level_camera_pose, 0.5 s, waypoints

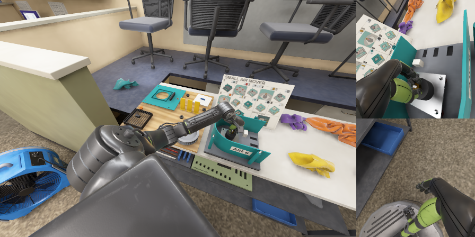R 258 923 -203, -32 69 64, 83 53 -15, 96, tips 15 -12 123, 21 106 124, 4 106 125, -13 107 122, -28 104 102. L 320 571 434, 0 100 4, -95 2 -32, 9, tips 14 -35 125, 23 -56 125, 6 -62 126, -11 -43 56, -22 -42 51. Base. Head 50 47. Camera 1424, 0 73 69, 100 0 0
R565731199468569564583553485096t500500500i500500500m500500500r500500500l500500500 L580643359500600504405502468009t500500500i500500500m500500500r500500500l500500500 B500500500 E500500

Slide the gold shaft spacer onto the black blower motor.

L580644359500600504405502468000t499487496i500503499m500509496
